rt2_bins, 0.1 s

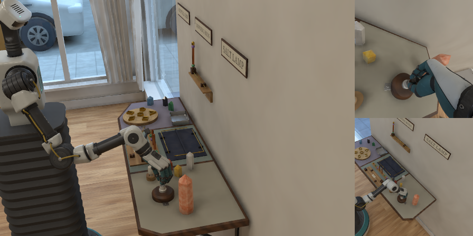R 532 -412 86, -1 0 -100, 87 -49 -1, 12, tips 17 35 124, 21 61 125, 3 63 125, -12 58 122, -27 60 109. Base. Camera 346 -1784 1049, 17 88 -44, 98 -21 -4

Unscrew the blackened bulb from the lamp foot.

0 128 128 128 128 128 167 255 128 128 128 128 128 128 128 129 128 128 128 128 128 128 128 128 128 128
